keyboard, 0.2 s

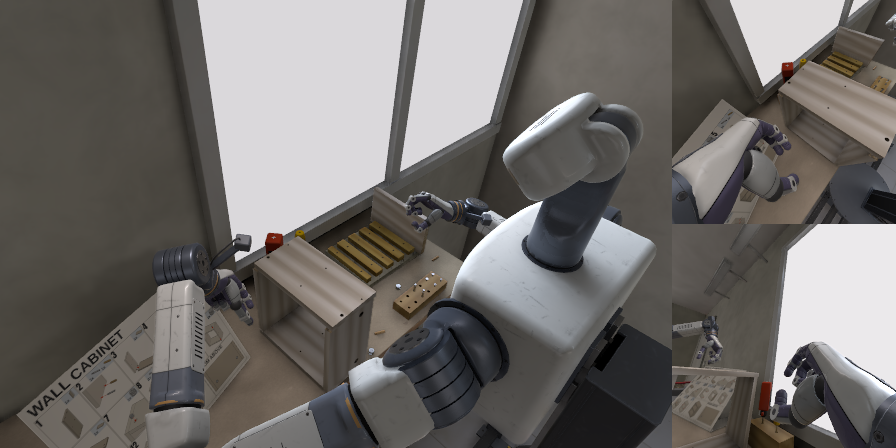R 222 777 961, -81 32 -49, -48 -84 25, 11, tips 18 29 106, 18 66 108, 6 44 74, -10 40 66, -21 39 60. L -155 730 597, 47 87 -15, 28 -31 -91, 36, tips 15 -21 124, 24 -73 126, 7 -73 125, -10 -40 66, -22 -39 59. Base. Camera 1031, 2 64 77, 100 -4 0

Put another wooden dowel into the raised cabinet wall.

R> d37 w32 k2 e3 l7 thumb -1 -5 0 index 0 2 0 L> d3 f4 w6 k3 q5 l5 x1
